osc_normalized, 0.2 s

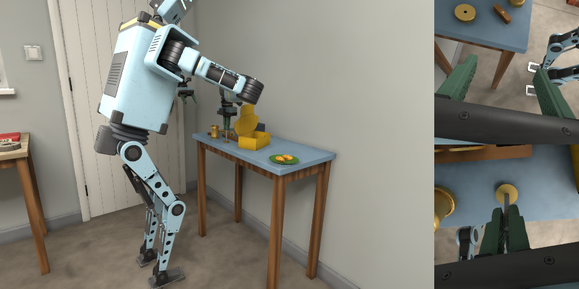R 401 -113 833, -1 -1 -100, 15 -99 1, 7. L 411 325 935, 0 -77 -64, -100 -1 1, 70. Base. Camera -424 -1254 1140, 53 80 -28, 83 -55 0

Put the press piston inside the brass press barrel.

[0.000, 0.011, 0.061, 0.012, 0.001, 0.042, 1.00, 0.000, 0.000, 0.000, 0.000, 0.000, 0.000, -0.27, 0.000, 0.000, 0.000]
